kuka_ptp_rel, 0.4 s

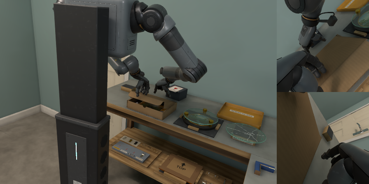R joints 12 45 -42 96 53 -32 -48, 547 -192 75, 37 -8 -92, 32 95 4, 69, tips 17 -13 122, 29 102 125, 6 44 75, -13 40 67. L joints 63 22 -110 111 13 -72 107, 349 -107 126, -5 3 -100, -93 37 6, 50, tips 17 -14 124, 27 -80 125, 6 -80 125, -16 -80 121. Torso joints 837. Base. Camera -837 -493 622, 88 30 -36, 35 -93 7

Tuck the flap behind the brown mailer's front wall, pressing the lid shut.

R: PTP_REL {A1 -0.06, A2 -1.12, A3 -0.94, A4 -2.25, A5 0.21, A6 1.63, A7 -1.36}
L: GRIP(49.7)
